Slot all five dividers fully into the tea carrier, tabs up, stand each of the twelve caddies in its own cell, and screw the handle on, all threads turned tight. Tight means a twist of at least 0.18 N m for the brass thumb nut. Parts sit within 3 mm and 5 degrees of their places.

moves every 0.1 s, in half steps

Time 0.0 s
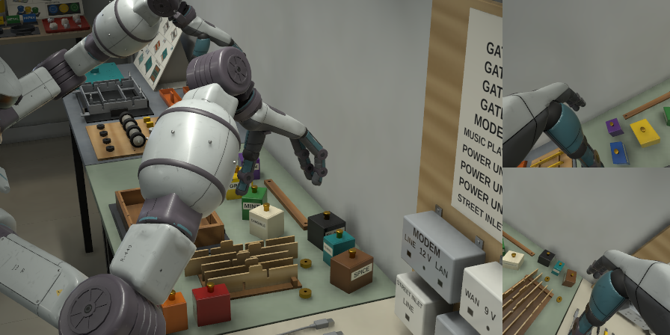C523 R507644567499600500593500538119t521486652i530630654m506630655e445654470 L470643731499600500408499462119t522514652i530370654m506370654e358649764

hold
R500494500 L500494500e507506497
R498480500e506498510 L498480500e520514492
R498464500e509492514 L498464500e528510486
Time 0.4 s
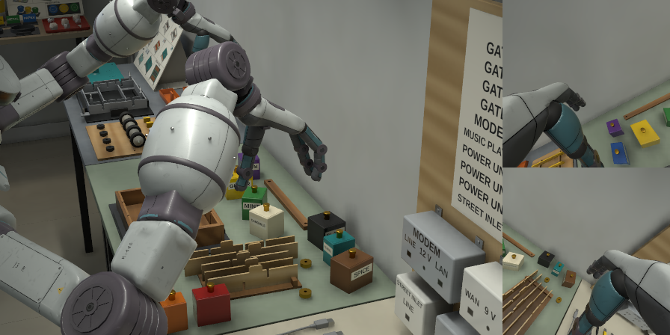C523 R506641567500600500593500538119t521486652i530630654m506630655e446654471 L469640731500600500407499462119t522514652i530370654m506370654e360650763

R500454500500500500500e509478514 L498452500e531498482
R500444500e509468516 L498446500e531490482
R498446500e509468514 L500448498e529486482
R500456500e504468509 L502458500e522482484
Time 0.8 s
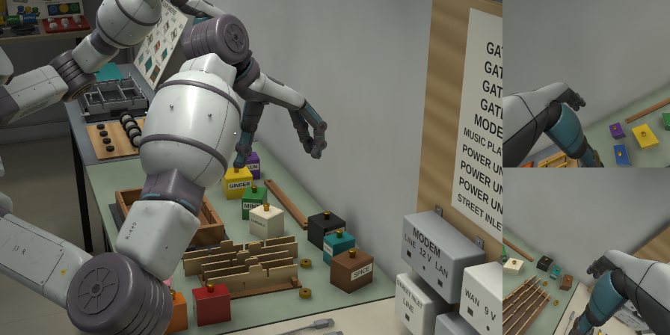C523 R506630567500600501592500538119t521486652i530630654m506630655e448647474 L469628730500600499407500462119t522514652i530370654m506370654e366648759

R502460500e503468507 L502460500e518482485
R502462500e501468506 L500462500e518482485
R500462500e501466504 L500464500e518484483
R500472500e498470502 L502474500e516490485
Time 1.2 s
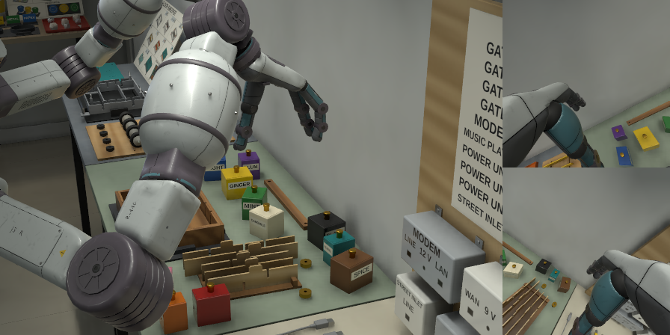C523 R506621567500600500593500538119t521486652i530630654m506630655e448640476 L469620731500600500407500462119t522514652i530370654m506370654e370644756

Re498484500 Le516504485
R502500502 L502502500
hold
hold
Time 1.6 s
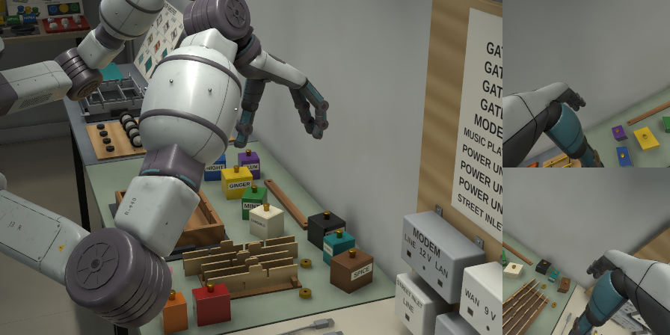C523 R507621568499600500593500538119t521486652i530630654m506630655e448638476 L470620731499600500407499462119t522514652i530370654m506370654e372646754

hold
hold
B496503499
B488509496
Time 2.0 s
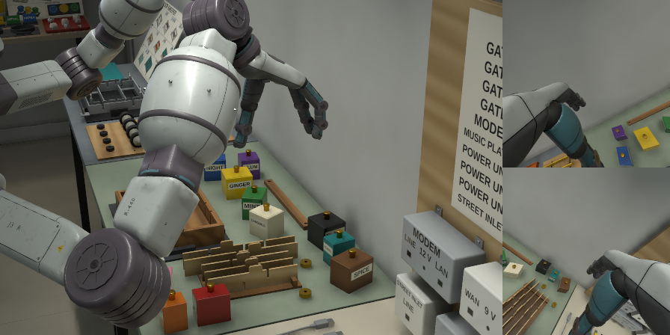C523 R506621567499600500593500538119t521486652i530630654m506630655e447638476 L470620731499600500407499462119t522514652i530370654m506370654e371645754

B478517492
B470525490
B464530488
B461532487
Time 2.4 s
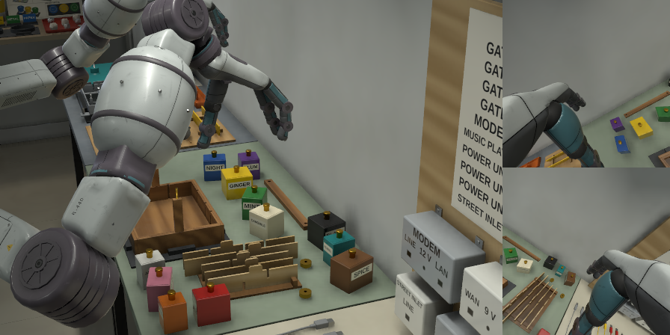C523 R487621566500600500594500535119t521486652i530630654m506630655e429638476 L456619731499600500406499465119t522514652i530370654m506370654e361645757

B463530487
B468526489
R507504497 B475520492
B484513495
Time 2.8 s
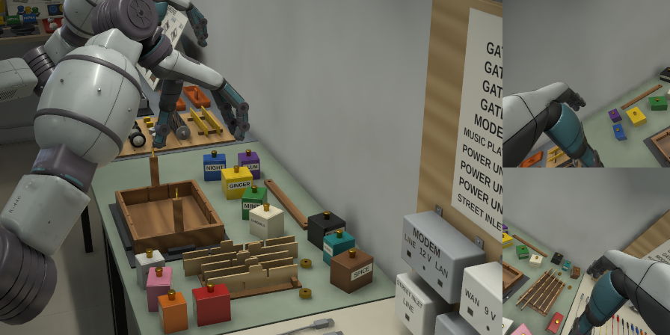C523 R470620566500600500595500532119t521486652i530630654m506630655e407638478 L444619731500600500405500468119t522514652i530370654m506370654e349645761

hold
hold
hold
hold
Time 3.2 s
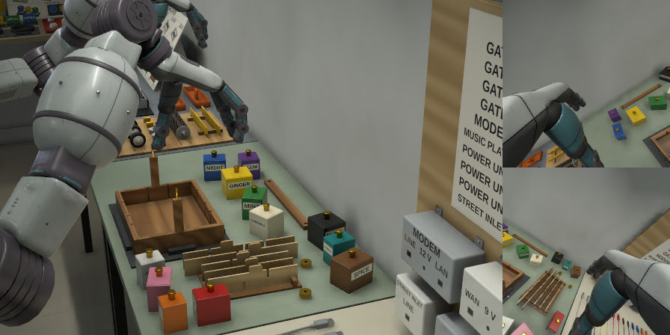C523 R471621566499600500595500532119t521486652i530630654m506630655e405638478 L445620731499600500405499468119t522514652i530370654m506370654e348645761

hold
hold
hold
hold
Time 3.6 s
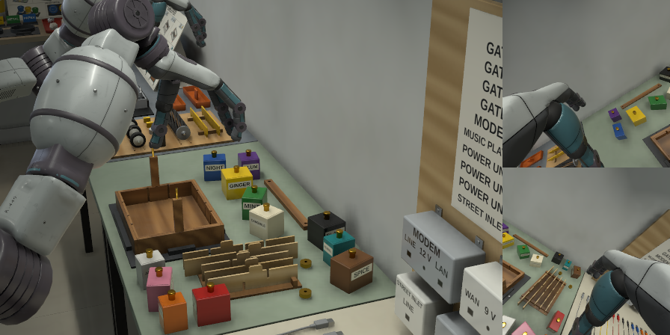C523 R469621566500600500595500532119t521486652i530630654m506630655e405638478 L444619731500600500405500468119t522514652i530370654m506370654e348645761

hold
hold
hold
Li501500500
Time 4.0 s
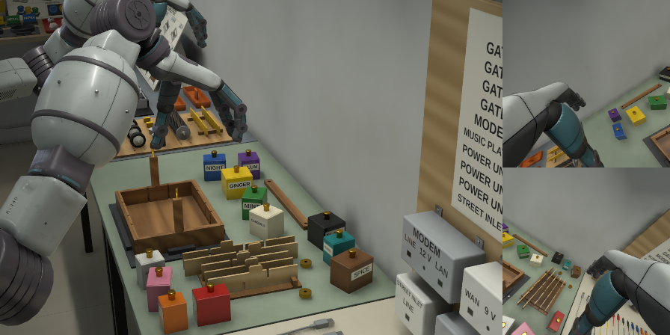C523 R470621566500600500595500532119t521486652i530630654m506630655e405638478 L444619731499600500405499468119t522514652i530370654m506370654e348645761

Li502500500m501500500
Li503500500m502500500
Lm503500500
hold
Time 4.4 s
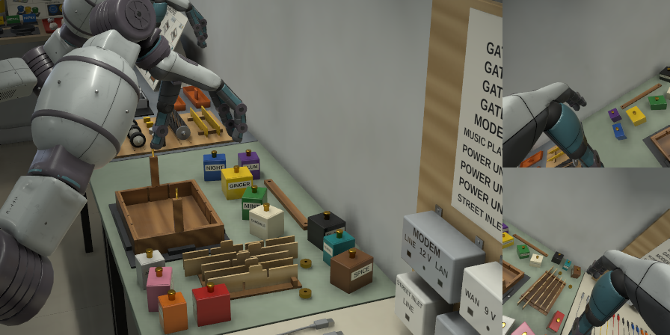C523 R470621566500600500595500532119t521486652i530630654m506630655e405638478 L444619731499600500405499468119t522514652i533371654m508370654e348645761

Li501500500
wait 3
Ri501500500
Ri502500500m501500500
Ri503500500m502500500
Rm503500500
hold
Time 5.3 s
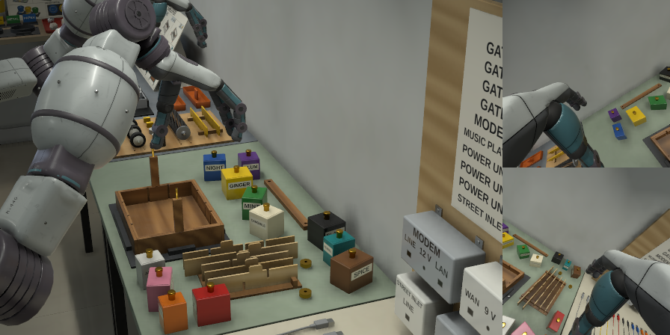C523 R470621566500600500595500532119t521486652i533629654m508630655e405638478 L444619731499600500405499468119t522514652i534371654m509370654e348645761

hold
Ri501500500
hold
R500502498502500502500t500502501i501495501m500498500
R497508493507498507500t500505501i500492501m500494500
R494514487516498515500t500508501i500489501m500491500
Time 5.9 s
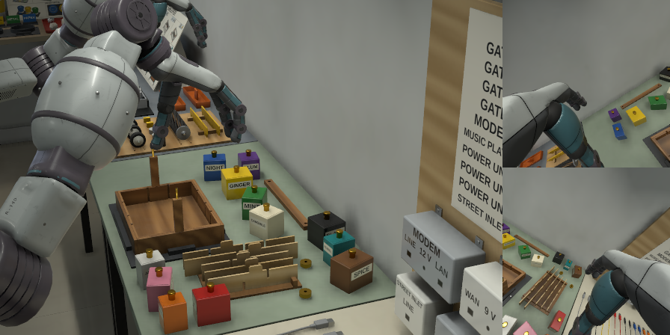C523 R469621566497600503595502532118t521488652i534625655m509628654e404639477 L444619731499600500405499468119t522514652i534371654m509370654e348645761

R487520482526498526500t500511501i500490500m500490500
R481520481535498534500t500512501i500490500m500489500
R475514488542500543500i500490500m500489500
R472506496545502549500t500504499i500489500m500489500
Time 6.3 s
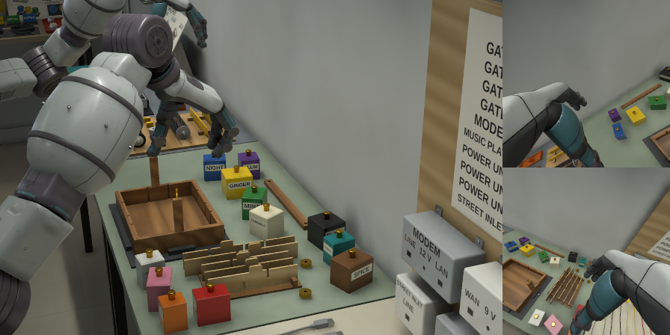C523 R464625564474593526592516535090t522502655i534611655m509615654e398642471 L444619731499600500405500468119t522514652i534371654m509370654e348645761

R475498506547504553500t500501498i500489500m500489500
R476490515544506555500t500504499i500489500m500489500
R479484521542508557500t500508500i500490500m500489500
R484480524540510559500t500510500i500489500m500489500
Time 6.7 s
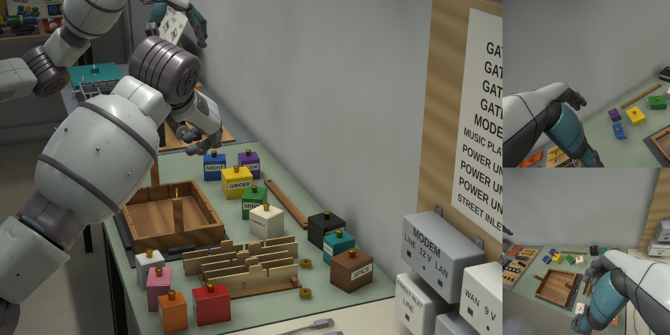C523 R458622568444563554583539540073t522506653i534598655m509601655e394647469 L444619731499600500405499468119t522514652i534371654m509370654e348645761

R492478529538510560500t500511500i500489500m500489500e500516502
R499476534534512560500t500510500i500489500m500488500e503520507
R508478540531514561500t500510500i500489500m500488500e506528511
R515480547529516561500t500511500i500489500m500488500e505524509
